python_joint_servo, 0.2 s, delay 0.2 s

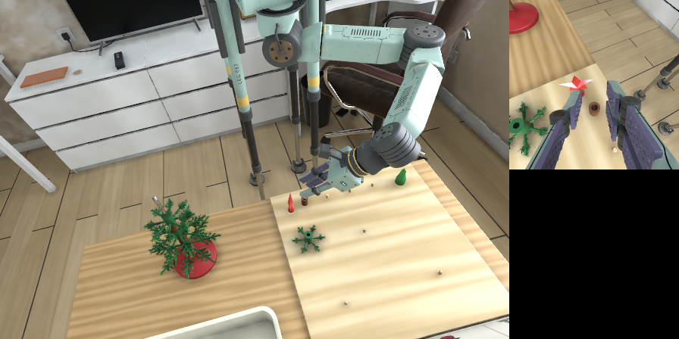R joints -65 87 92 111 50 79 79, 600 -70 87, -35 -61 -71, -87 50 0, 30. Torso joints 610. Camera 1044 -230 718, -66 5 -75, 25 96 -15
arm.servo_j([-1.139, 1.516, 1.604, 1.930, 0.867, 1.372, 1.385])
arm.gripper.move(0.030)
torso.move(0.610)

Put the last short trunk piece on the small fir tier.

arm.servo_j([-1.134, 1.466, 1.671, 1.932, 0.933, 1.330, 1.406])
